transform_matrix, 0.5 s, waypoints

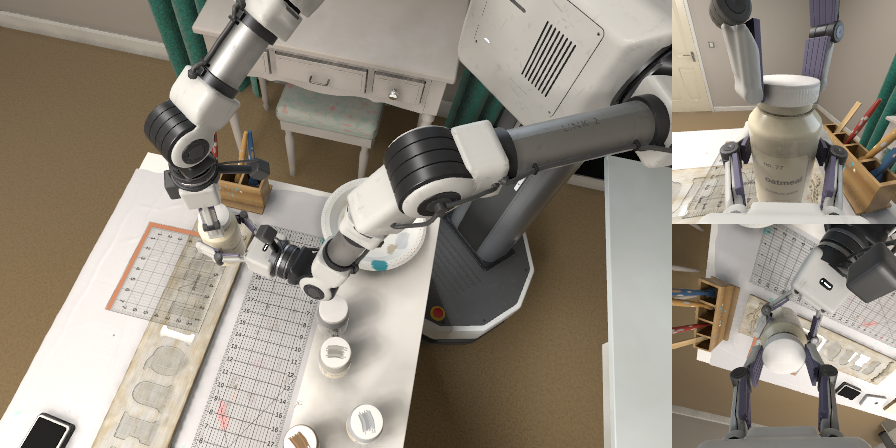R 679 -80 249, 0 0 -100, 34 94 0, 52. L 688 -92 182, 57 -82 1, -82 -57 0, 66. Camera 717 348 961, -26 -38 -89, -86 52 3
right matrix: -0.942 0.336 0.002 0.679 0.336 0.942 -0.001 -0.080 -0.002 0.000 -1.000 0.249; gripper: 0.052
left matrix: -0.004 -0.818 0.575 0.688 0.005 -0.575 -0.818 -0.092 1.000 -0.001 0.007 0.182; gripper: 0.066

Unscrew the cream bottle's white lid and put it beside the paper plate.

right matrix: -0.941 0.339 0.000 0.678 0.339 0.941 0.000 -0.081 0.000 0.000 -1.000 0.269; gripper: 0.042
left matrix: 0.001 -0.818 0.575 0.687 -0.001 -0.575 -0.818 -0.093 1.000 0.000 -0.001 0.182; gripper: 0.056
